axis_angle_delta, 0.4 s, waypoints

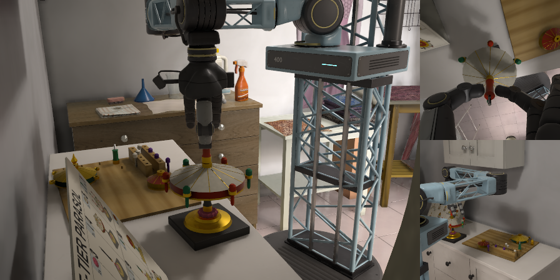R 695 218 1009, 0 0 -100, -58 -81 0, 19, tips 0 -22 158, 30 124 158, 0 19 160, -30 123 159. Base. Camera 1204 898 1283, -58 -76 -30, -79 61 -2

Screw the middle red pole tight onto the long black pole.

position: -0.1 0.0 0.0; rotation: 0.00 0.00 -1.00 5.6; gripper: 1.3; thumb: 0.0 0.0 0.0; index: 0.0 0.1 -0.1; middle: 0.0 -0.6 0.0; ring: 0.0 0.2 -0.2
base: -0.1 0.0 0.0
